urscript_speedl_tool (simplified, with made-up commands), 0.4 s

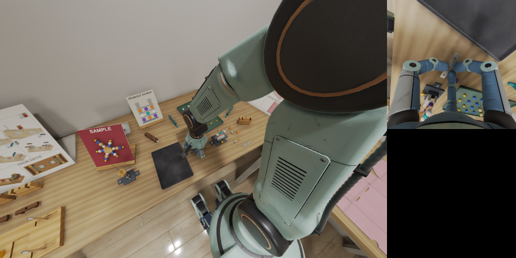R 13 577 278, 0 100 0, -47 0 88, 10, tips 0 -15 133, 10 7 132, -10 7 132. Base. Head -28 55. Camera 605, 0 82 57, 100 0 0

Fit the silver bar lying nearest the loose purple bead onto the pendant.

speedl(in_tool([-0.008, 0.001, -0.160, 0.00, 0.00, 0.00]), a=5)
rq_move(240)
set_thumb([0.000, 0.000, 0.000])
set_index([0.004, 0.000, 0.000])
set_middle([-0.002, -0.003, 0.000])
set_base([0.000, 0.000, 0.000])
set_head([0.00, 0.00])
